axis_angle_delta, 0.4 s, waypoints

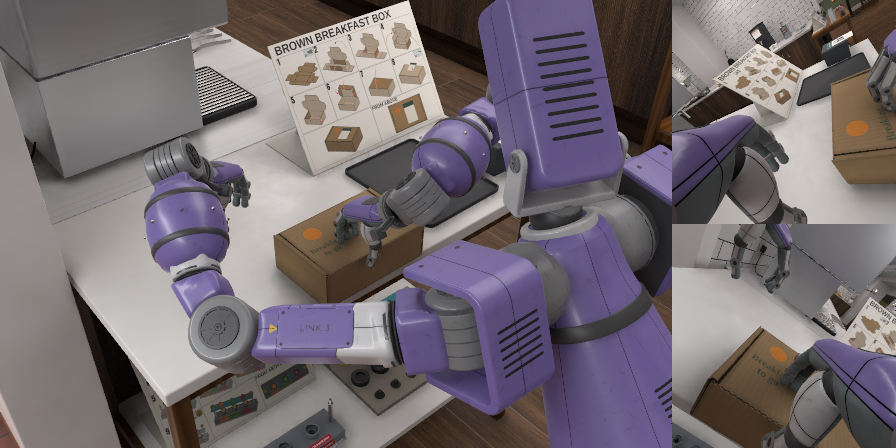R 444 82 946, 15 1 -99, 99 6 15, 60, tips 15 11 124, 21 85 125, 4 87 125, -13 82 122. L 605 239 1002, 7 -12 -99, -54 83 -14, 55, tips 15 -11 125, 21 -82 126, 4 -80 126, -13 -79 121. Base. Camera -370 709 1783, 65 -46 -60, -59 -81 -2

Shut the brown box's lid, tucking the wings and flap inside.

right position: 1.3 -0.7 3.1; rotation: 0.54 0.80 -0.27 0.2; gripper: 3.3; thumb: 0.0 1.3 0.0; index: 0.0 -1.5 0.0; middle: 0.0 -1.5 0.0; ring: 0.0 -1.5 0.0
left position: -1.9 2.7 1.0; rotation: -0.53 -0.23 -0.82 20.8; gripper: 4.1; thumb: 0.0 -0.6 0.0; index: 0.0 0.9 0.0; middle: 0.0 0.9 0.0; ring: 0.0 0.8 0.0
base: 0.0 -0.1 0.0
